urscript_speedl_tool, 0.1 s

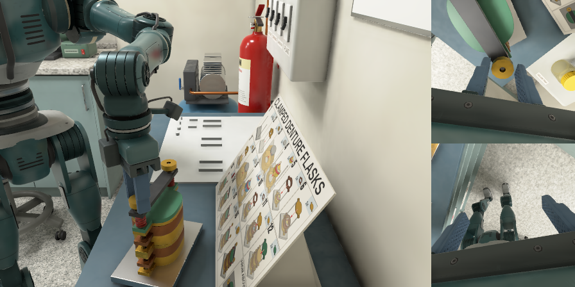R -447 122 488, 0 100 0, -76 0 -65, 110. L -129 327 474, 1 100 0, 53 -1 -85, 38. Base. Camera 1347, 0 43 90, 100 0 0

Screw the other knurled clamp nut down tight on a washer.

speedl(in_tool([0.000, 0.000, 0.000, 0.00, 0.00, 0.00]), a=5) # right
rq_move(0) # right
speedl(in_tool([-0.007, -0.001, -0.001, -0.01, 0.01, -2.22]), a=5) # left
rq_move(167) # left
set_base([0.000, 0.000, 0.00])
